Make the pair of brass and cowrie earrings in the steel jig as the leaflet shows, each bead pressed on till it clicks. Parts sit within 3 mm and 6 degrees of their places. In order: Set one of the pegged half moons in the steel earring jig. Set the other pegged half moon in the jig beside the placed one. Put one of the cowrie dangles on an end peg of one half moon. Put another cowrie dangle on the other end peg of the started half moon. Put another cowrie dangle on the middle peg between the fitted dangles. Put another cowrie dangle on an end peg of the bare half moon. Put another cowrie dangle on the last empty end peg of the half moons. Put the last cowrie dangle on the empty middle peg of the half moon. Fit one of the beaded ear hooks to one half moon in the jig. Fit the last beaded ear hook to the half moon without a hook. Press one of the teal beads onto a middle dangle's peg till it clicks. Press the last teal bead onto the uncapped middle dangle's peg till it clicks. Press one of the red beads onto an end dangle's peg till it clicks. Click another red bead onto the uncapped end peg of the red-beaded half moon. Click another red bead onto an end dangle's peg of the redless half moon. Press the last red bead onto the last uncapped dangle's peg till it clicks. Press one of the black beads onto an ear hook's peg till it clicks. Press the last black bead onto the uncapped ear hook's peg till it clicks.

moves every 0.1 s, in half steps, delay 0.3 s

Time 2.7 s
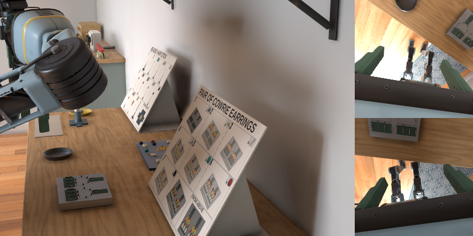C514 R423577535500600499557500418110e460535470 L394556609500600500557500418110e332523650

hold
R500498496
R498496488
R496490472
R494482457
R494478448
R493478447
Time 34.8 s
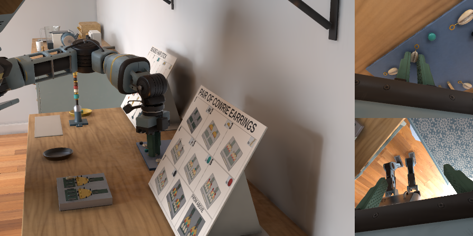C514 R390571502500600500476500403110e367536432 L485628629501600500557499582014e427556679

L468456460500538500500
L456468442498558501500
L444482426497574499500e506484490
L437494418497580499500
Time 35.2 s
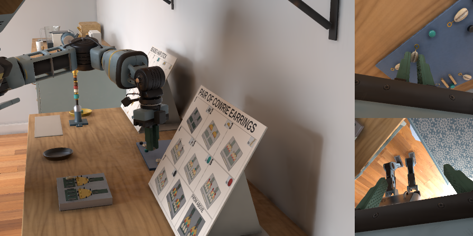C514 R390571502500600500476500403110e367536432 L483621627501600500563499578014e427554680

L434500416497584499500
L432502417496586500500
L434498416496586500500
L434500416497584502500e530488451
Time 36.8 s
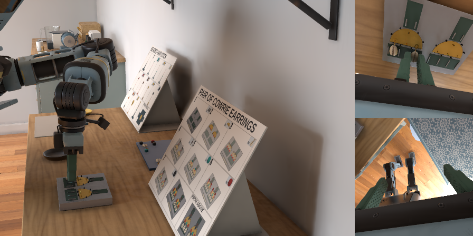C514 R390571502499600500476500403110e367535432 L434622564492600499527501404014e445552641

hold
L499504498
L497508499
L497510499
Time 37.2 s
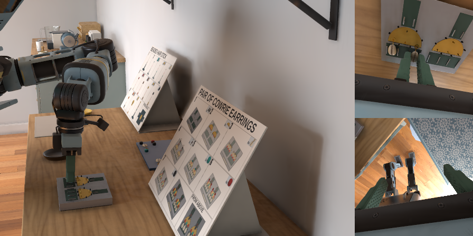C514 R390571502500600500476500403110e367535432 L434622564492600498525500403014e445552641

L499510498499500498500
L500506500
L500502500500500500510
L500502500500500500503
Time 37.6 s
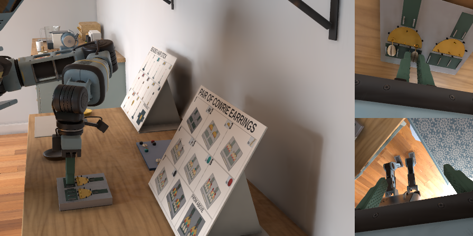C514 R390571502500600500476500403110e367535432 L433623564492600498526501403014e445553641

hold
hold
hold
hold
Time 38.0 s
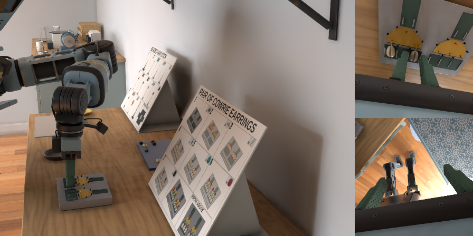C514 R390571502500600500476500403110e367535432 L433624564493600498526500403022e446554641

hold
L500492500
L501484502500498500500
L509478508500492500500
L520474519500486500506
L540478537502472499500e487484542
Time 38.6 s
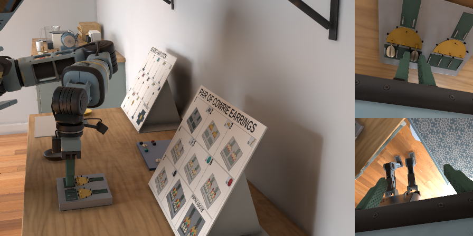C514 R390571502500600500476500403110e367535432 L433624564493600498526500403017e445553641

L557484555501460497500e481484555
L572492570501450497500
L581496578502442499500
L584500579503440498500
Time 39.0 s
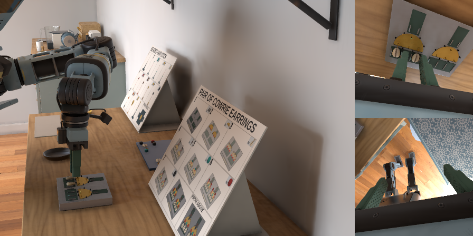C514 R390571502500600500476500403110e367536432 L438619568494600498538500407023e444550647

L584500579502440496500
L584500579502442496500e478504542
L585502581503442498500e480500534
L585510581503440498500
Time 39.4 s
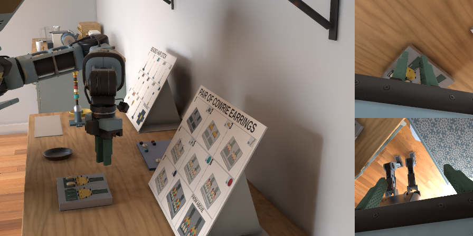C514 R390571502500600500476500403110e367536432 L455617585496600497572500431023e438551661

L581518578504442500500
L573524569504448500500
L561528555503458498500
L541526539502472499500
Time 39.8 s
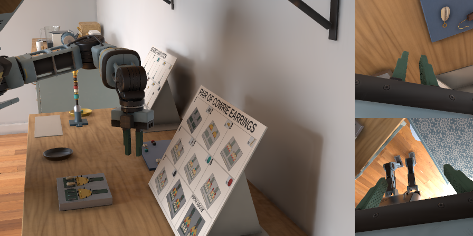C514 R390571502499600500476500403110e367536432 L474618603499600498595500470023e434552669

L524516523502484499500
L510508510502492499500
L504502502
hold
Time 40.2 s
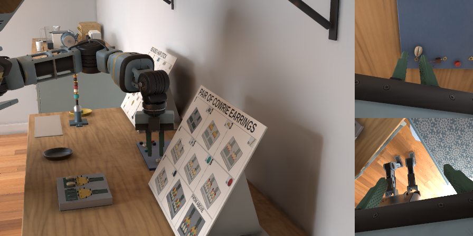C514 R390571502500600500476500403110e367536432 L488624615500600500600500502023e434556670

hold
L499506498
L498514497
L499516498
L500512500
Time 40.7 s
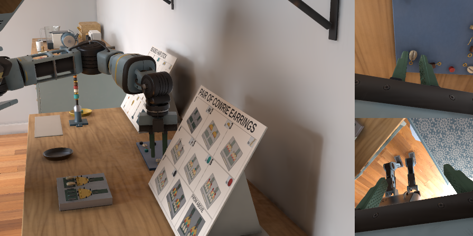C514 R390571502500600500476500403110e367536432 L489625617500600501600500506023e434556670

L500508500
L500506500
hold
hold
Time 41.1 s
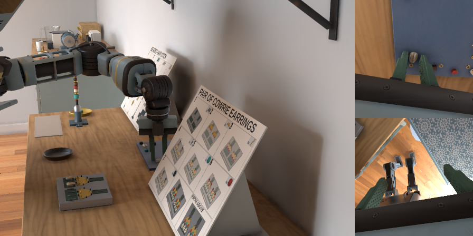C514 R390571502500600500476500403110e367536432 L489628616500600501600500506023e435558670

L500500500500500500488
hold
hold
hold
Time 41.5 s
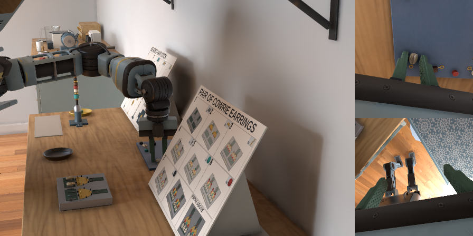C514 R390571502500600500476500403110e367536432 L489628616500600501600500506023e435558670

hold
L499500498500500500496
hold
L500500500
hold
L500498500
L500492500e498490501
L497482499500498500500e498486501
L491464492500492500500e495482503
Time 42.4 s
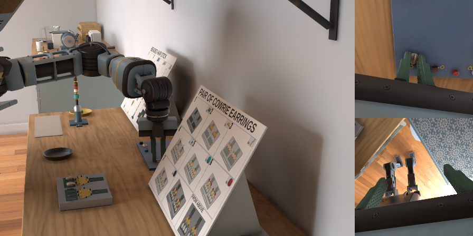C514 R390571502500600500476500403110e367536432 L489628616500600501600500506014e435558670

L479450484500482500500e495478503
L461454467501464502500e496476500
L442468450503448501500e499474494
L429482439503436501500
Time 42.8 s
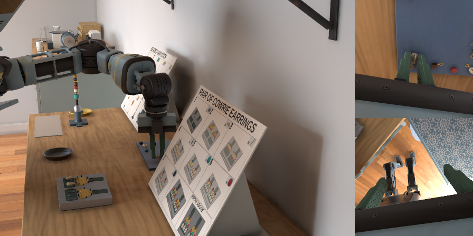C514 R390571502500600500476500403110e367536432 L488624616500600501600500508014e434555670

L421494434502428503500
L418500432502426503500
L418500432502424503500
L417500430502422503500e515478462
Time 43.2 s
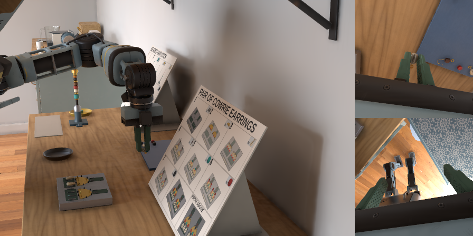C514 R390571502499600500476500403110e367536432 L476616606500600502590499544014e434550669

L414500429501422502500e516474454
L413506428501422502500e518482451
L416512428500422504500e519482443
L425518437498428505500
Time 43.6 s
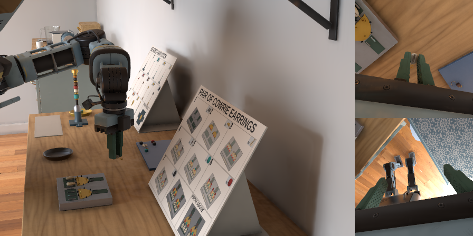C514 R390571502499600500476500403110e367536432 L458616590497600502552500586014e437546662

L435520447499440503500
L453518462499456503500
L473512476499472503500
L487506489498486501500
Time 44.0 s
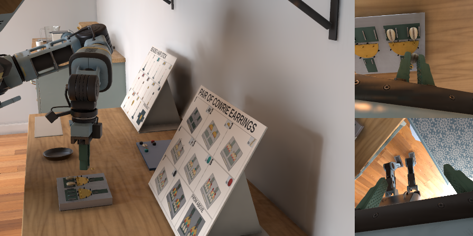C514 R390571502499600500476500403110e367536432 L439619575494600500497499600014e441542650

L495502496500496500500
hold
hold
L503502501
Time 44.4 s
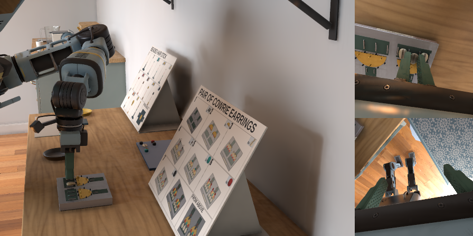C514 R390571502500600500476500403110e367536432 L432622569493600498474500597014e442542644

L504504502
L503504501
L500504500
L500504500
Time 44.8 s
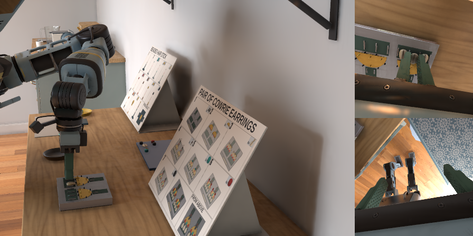C514 R390571502500600500476500403110e367536432 L432622569493600499474499597014e442543643

L500502500500500500510
L500502500500500500503
hold
hold
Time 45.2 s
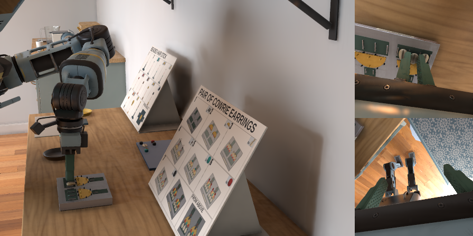C514 R390571502500600500476500403110e367536432 L432623569493600499474499597014e443543644

hold
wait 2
L500492500
L501486502
L509482508498508501500
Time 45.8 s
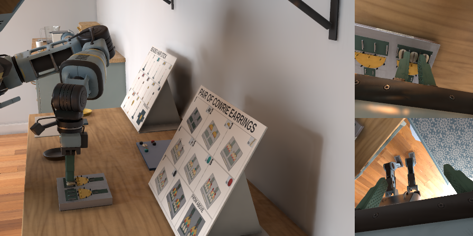C514 R390571502500600500476500403110e367536432 L432623569493600499474499597017e443543643

L521480520498520501506
L539482540501536502500
L558486557500552504500
L570494571500564504500e488544564
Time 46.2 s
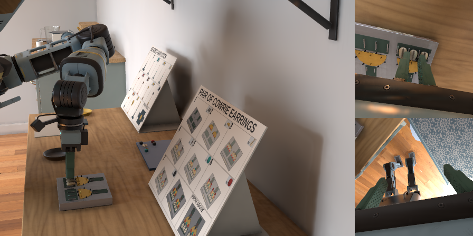C514 R390571502500600500476500403110e367536432 L433620570493600498476500597017e442542645

L577498578500570504500e489560561
L580502581502574503500
L580502581502576503500
L583500582504578502500
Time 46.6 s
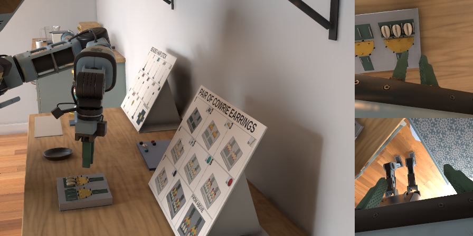C514 R390571502500600500476500403110e367536432 L445617581490599501513500599023e440547657

L584500583505578504500
L584500583505578504500
L584500583505578502500e492500514
L584500583504580500500e493494511
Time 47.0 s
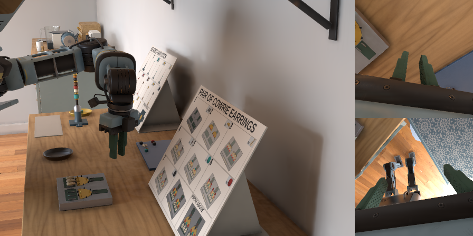C514 R390571502500600500476500403110e367536432 L463617600489599509565500576023e437554666

L584500583504580500500
L584502583506580499500
L586502582506580499500
L586506582508578498500
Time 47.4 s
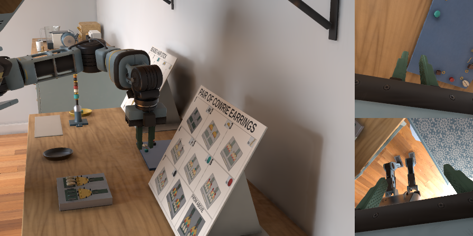C514 R390571502500600500476500403110e367536432 L481617618495598517596501527023e435555669

L584514583507578496500
L576520574504572495500
L565524562502560496500
L547522542502544496500
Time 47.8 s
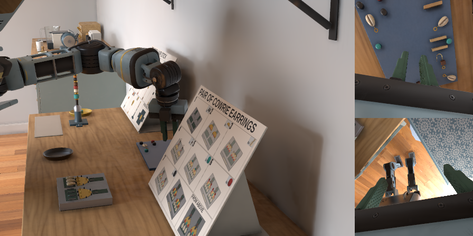C514 R390571502500600500476500403110e367536432 L500618637506597522595501469023e434557671

L530518524502528496500
L515508510501514497500
L505502502
hold
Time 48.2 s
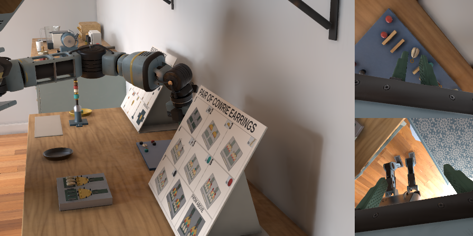C514 R390571502500600500476500403110e367536432 L514623652517597519572501430023e434560672

hold
hold
L500508500
L500514500
L500516500
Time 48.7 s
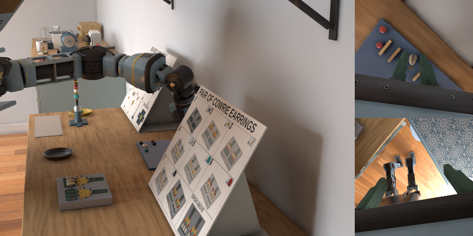C514 R390571502500600500476500403110e367536432 L516624653519597518567500426023e434561672

L502512499
L500508500
L499504498
L500502500
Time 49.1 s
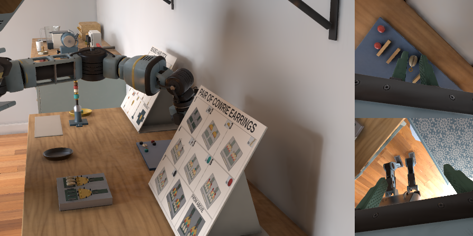C514 R390571502500600500476500403110e367536432 L516627653519597518568501426023e434562672

L500502500
hold
L500500500500500500488
hold
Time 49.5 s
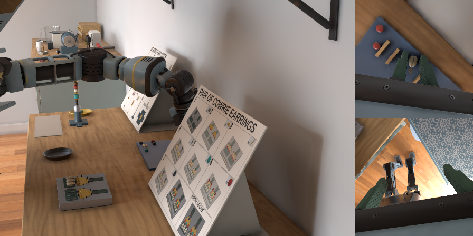C514 R390571502500600500476500403110e367536432 L516628653519597518568500426023e434563671

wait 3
L500500500500500500496
hold
hold
L500492500
L499482498
L491466492500494500500e494480506
